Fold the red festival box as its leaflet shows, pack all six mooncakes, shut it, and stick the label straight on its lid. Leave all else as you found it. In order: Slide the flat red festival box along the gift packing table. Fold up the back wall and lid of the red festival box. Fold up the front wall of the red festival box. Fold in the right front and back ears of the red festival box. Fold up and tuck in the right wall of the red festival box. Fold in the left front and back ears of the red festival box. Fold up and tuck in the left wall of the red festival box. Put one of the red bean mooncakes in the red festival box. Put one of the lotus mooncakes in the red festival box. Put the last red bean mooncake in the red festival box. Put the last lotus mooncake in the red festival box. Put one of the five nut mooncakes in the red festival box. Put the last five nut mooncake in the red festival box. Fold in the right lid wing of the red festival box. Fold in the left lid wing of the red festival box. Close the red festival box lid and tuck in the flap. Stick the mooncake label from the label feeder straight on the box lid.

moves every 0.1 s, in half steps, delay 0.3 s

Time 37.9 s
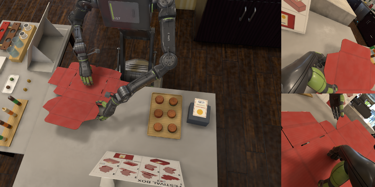C565 R406804427500600500513500401076t515501624i521593625m504591624r488594622l472595607e382764524 L425788362419551529508461592068t515494625i521411625m504412625r488411622l472409609e531738410

R502526506m501505503
R502524506m501506503 Li501501500
R503526507t500500501
R503528507m501507503
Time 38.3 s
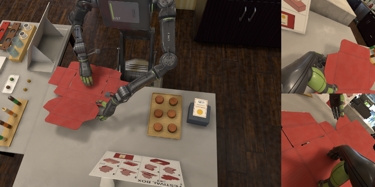C565 R406805427500600499513499401076t515501624i521593625m504591624r488594622l472595607e382764524 L425788362419551529509461592067t515494625i521412626m504412625r488411622l472409609e530738410

Rm501508503
Rm501509503 Li501502500
Rm501510503 Li501502499
hold
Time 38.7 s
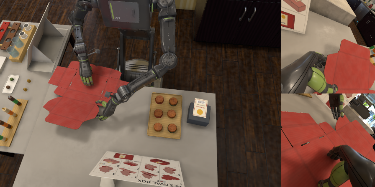C565 R406805426500600498512498401076t515501625i521593625m504590625r488594622l472595607e383764524 L425787362419551529509462592067t515494625i521412626m504412625r488411622l472409609e530738410

Rm501511503 L492490512497502499500
R501530508 L471474535492504497500i501501500
Rm501512502 L457460560486504497500
R501532508t501500499m501513502 L458454574480502499500
L471454580476494499500i501505501
Rm502514502 L485454588470486501500i501508501e511552532
